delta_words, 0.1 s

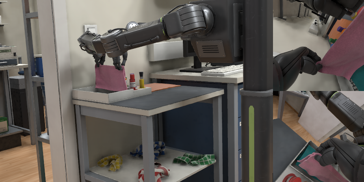R -79 148 1677, 0 100 1, -69 1 -72, 0, tips 14 38 102, 20 49 104, 6 49 104, -8 36 47, -18 35 43. L -201 140 1794, -22 87 45, -57 26 -78, 0, tips 13 -39 102, 20 -49 105, 5 -47 104, -9 -36 47, -18 -35 43. Base. Camera 1095, -1 15 99, 100 5 0

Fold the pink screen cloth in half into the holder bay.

R right 7 down 3 away 7 tipaway 0t506533476i497481490m498480489r500499500l501499500 L right 9 down 2 away 9 tipaway 0t506467476i496521489m499519489r500501500l501501501
